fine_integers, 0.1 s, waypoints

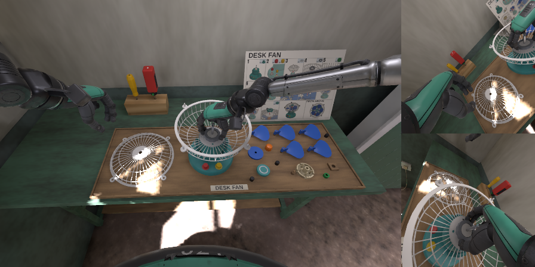R 467 -41 977, 0 0 -100, 46 89 0, 48, tips 16 17 124, 24 80 125, 6 81 125, -10 40 63, -21 39 57. L 410 253 1090, 0 0 -100, -98 22 0, 23, tips 15 -28 124, 24 -66 125, 7 -65 126, -10 -40 66, -21 -39 60. Base. Head 0 49. Camera 88 0 1428, 64 0 -77, 0 -100 0
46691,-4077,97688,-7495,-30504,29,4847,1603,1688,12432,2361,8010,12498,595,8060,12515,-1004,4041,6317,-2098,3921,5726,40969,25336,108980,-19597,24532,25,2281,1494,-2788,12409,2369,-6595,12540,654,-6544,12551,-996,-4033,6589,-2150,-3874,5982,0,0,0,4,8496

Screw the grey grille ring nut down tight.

46672,-4064,97662,-9619,-29916,177,3373,1548,2398,12364,2355,7598,12496,596,7681,12438,-998,4035,5872,-1998,3921,5426,40968,25339,109005,-19771,24432,54,2177,1497,-2829,12405,2367,-6600,12538,653,-6496,12546,-998,-4094,6567,-2116,-3857,5905,15,-6,-1,27,8378
